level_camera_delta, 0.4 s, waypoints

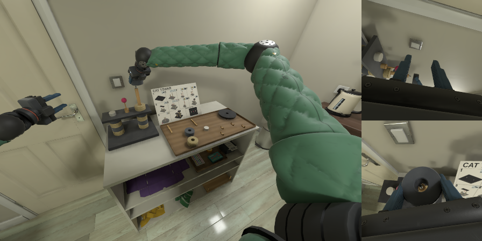R -276 222 763, -50 67 54, 74 0 68, 67. L -566 247 519, 6 0 100, 0 -100 0, 44. Base. Head -22 34. Camera 1467, 0 57 82, 100 -1 0

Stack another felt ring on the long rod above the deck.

R490510502501500501490 L501500500499501501500 B500500500 E501500
